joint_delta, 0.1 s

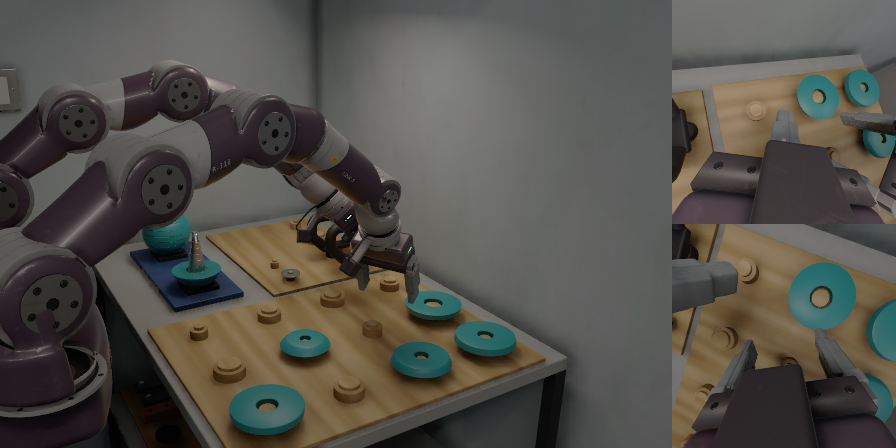R joints -15 57 7 61 17 32 -29, 649 4 78, 33 25 -91, 53 -85 -4, 84. L joints -2 51 16 64 65 23 -75, 698 94 101, 57 -37 -74, -40 -91 14, 0. Torso joints 687. Base. Camera 11 -875 579, 49 81 -33, 86 -51 1

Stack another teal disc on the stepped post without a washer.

R532541480450475525508500 L467635408398435489634501 B500500500
